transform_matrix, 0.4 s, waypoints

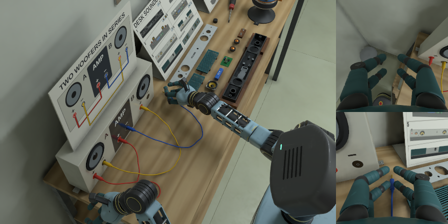R 633 -470 52, 89 -21 -40, -23 -97 0, 7, tips 19 -12 129, 19 11 129, -19 11 128, -19 -11 129. L 533 153 197, 61 28 -74, 42 -91 0, 22, tips 19 19 131, 19 -20 131, -19 -19 131, -19 19 131. Base. Camera 142 387 1266, 29 -50 -81, -87 -49 -1
right matrix: 0.386 -0.233 0.892 0.633 -0.091 -0.972 -0.215 -0.470 0.918 0.002 -0.397 0.052; gripper: 0.007; thumb: 0.019 -0.012 0.129; index: 0.019 0.011 0.129; middle: -0.019 0.011 0.128; ring: -0.019 -0.011 0.129
left matrix: 0.673 0.422 0.607 0.533 0.312 -0.907 0.284 0.153 0.670 -0.001 -0.742 0.197; gripper: 0.022; thumb: 0.019 0.019 0.131; index: 0.019 -0.020 0.131; middle: -0.019 -0.019 0.131; ring: -0.019 0.019 0.131
base: 0.000 0.000 0.000

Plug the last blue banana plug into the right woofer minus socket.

right matrix: 0.387 -0.232 0.892 0.633 -0.090 -0.973 -0.214 -0.470 0.918 0.002 -0.397 0.027; gripper: 0.015; thumb: 0.019 -0.015 0.131; index: 0.019 0.015 0.131; middle: -0.019 0.016 0.131; ring: -0.019 -0.016 0.131
left matrix: 0.673 0.422 0.607 0.533 0.312 -0.907 0.284 0.153 0.670 -0.002 -0.742 0.197; thumb: 0.019 0.020 0.131; index: 0.019 -0.019 0.131; middle: -0.019 -0.020 0.131; ring: -0.019 0.020 0.131
